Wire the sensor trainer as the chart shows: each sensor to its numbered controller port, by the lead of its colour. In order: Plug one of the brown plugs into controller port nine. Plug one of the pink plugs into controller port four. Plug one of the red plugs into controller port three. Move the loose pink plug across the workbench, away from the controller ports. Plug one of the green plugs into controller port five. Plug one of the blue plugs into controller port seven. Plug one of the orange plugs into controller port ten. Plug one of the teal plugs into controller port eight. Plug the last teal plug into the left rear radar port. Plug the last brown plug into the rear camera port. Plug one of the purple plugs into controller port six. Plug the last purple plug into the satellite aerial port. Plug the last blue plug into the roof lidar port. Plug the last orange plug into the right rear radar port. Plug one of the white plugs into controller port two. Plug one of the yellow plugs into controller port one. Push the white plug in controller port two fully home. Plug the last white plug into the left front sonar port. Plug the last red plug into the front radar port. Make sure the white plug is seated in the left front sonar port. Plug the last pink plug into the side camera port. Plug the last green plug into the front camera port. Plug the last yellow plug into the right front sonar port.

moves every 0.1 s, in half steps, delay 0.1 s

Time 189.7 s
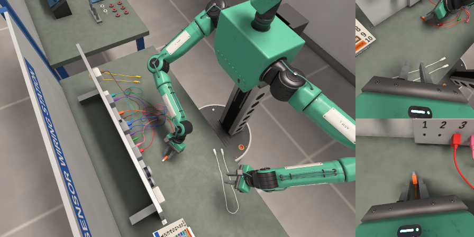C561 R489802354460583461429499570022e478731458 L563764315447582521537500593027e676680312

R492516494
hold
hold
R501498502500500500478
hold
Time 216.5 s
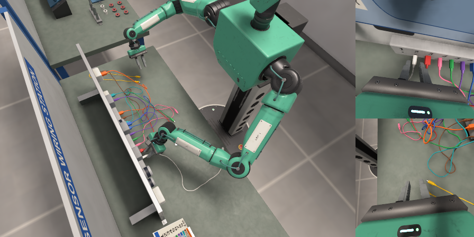C561 R446780497536582455422500437025e502727571 L466790354450582472451500587024e576740322

R461546509501428502500 L600460490500534500500e590460430
R463544508501426502500 L609466474502548499503e614440418
R469536508503430501500e430498424 L613470460502558499500e630422416
R475526506503438503500e440482442 L614470451500562500500e636404427
R484516508501454504500e459482461 L615470447500562500500e632392441
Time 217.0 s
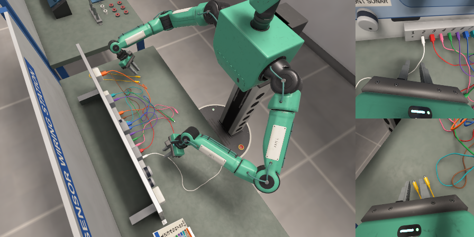C561 R435793499557581490482500402025e484730550 L497780346443582497496500600027e608722301

R495508504501470502500e473484477 L615470447500560500500
R501502502501484502500e482488489 L613470447501550502500
L613470446501536502500
L612472444500522500500
R501500502500500500500 L613472446
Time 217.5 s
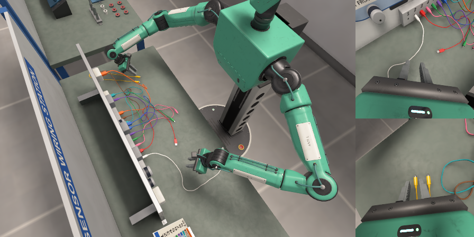C561 R434794500557582498497500400025e480727548 L525773333446582519534501594027e641695296

L613472446502504499500
R502498499 L613472446
L604474451500500500500
L591478457
L570482468
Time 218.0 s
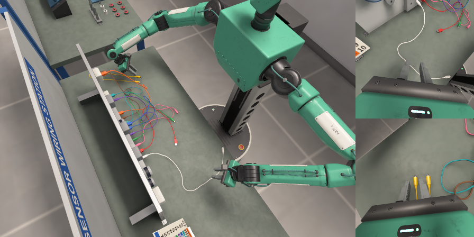C561 R434794500558582498497500400025e480728547 L554766319447582521537500593027e666674306

L546488478
L523494488
L509498497
hold
L503498501
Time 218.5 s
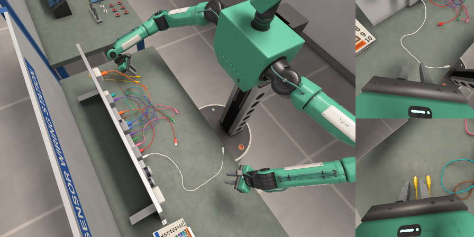C561 R434794500558582498497500400025e480728547 L563764315447582521537500593027e671669309

hold
R503506501500504500500
R507520502500508500500
R511532501500510500500
R513540500500510500500
R511536501500508500500
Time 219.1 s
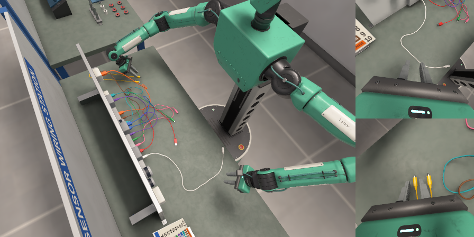C561 R436801500558582495490500400025e482730547 L563764315447582521537500593027e671669309

R506524500
R504512501
hold
R503500501
R503500501501500502475
hold
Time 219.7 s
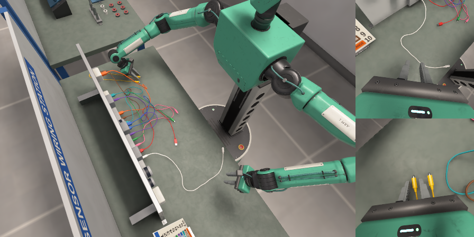C561 R436804500557582494489500401025e482732547 L563764315447582521537500593027e671669309

hold
hold
hold
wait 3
R499492503
R498480501
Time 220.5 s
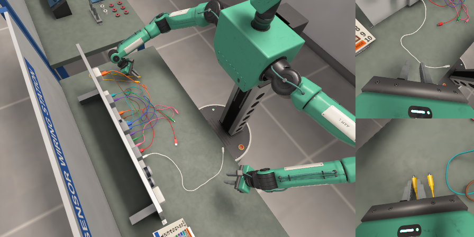C561 R436803500557582494489500401011e482731547 L563764315447582521537500593027e671669309

R499462496498506501500
R503448489500514500500
R515434474499528498500
R528424459499542498500
R545420445500556500500
